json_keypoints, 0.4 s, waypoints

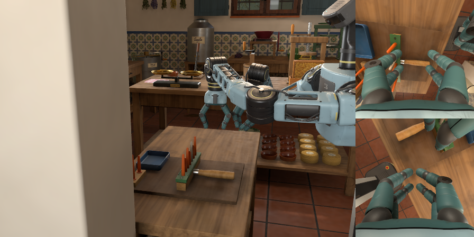R 386 -116 164, 26 34 -91, 86 -51 6, 4, tips 19 -11 131, 19 10 131, -19 11 131, -19 -10 131. L 489 -64 184, 0 0 -100, -100 0 0, 50, tips 19 33 131, 19 -33 131, -19 -33 131, -19 33 131. Base. Camera 438 1249 579, 14 -95 -27, -99 -14 -1
{"right": {"points": [354.3, -156.7, 272.9, 375.2, -110.2, 163.6, 396.1, -122.7, 165.0], "thumb": [18.6, -10.5, 131.3], "index": [18.6, 10.1, 130.6], "middle": [-18.6, 10.7, 131.5], "ring": [-18.6, -10.5, 131.5]}, "left": {"points": [489.5, -64.2, 304.4, 454.6, -64.4, 184.4, 524.4, -64.1, 184.4], "thumb": [18.6, 33.1, 131.1], "index": [18.6, -32.9, 131.3], "middle": [-18.6, -32.9, 131.3], "ring": [-18.6, 32.8, 131.3]}, "base": [0.0, 0.0, 0.000]}

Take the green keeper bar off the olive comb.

{"right": {"points": [354.8, -156.6, 272.8, 375.5, -110.0, 163.5, 396.8, -122.7, 165.0], "thumb": [18.6, -10.2, 131.0], "index": [18.6, 9.6, 130.6], "middle": [-18.6, 10.9, 131.0], "ring": [-18.6, -9.9, 130.7]}, "left": {"points": [490.3, -63.7, 304.1, 454.9, -63.9, 184.2, 525.1, -63.6, 184.0], "thumb": [18.6, 33.3, 131.1], "index": [18.6, -33.2, 131.3], "middle": [-18.6, -33.2, 131.3], "ring": [-18.6, 33.2, 131.3]}, "base": [58.6, 90.1, -0.067]}
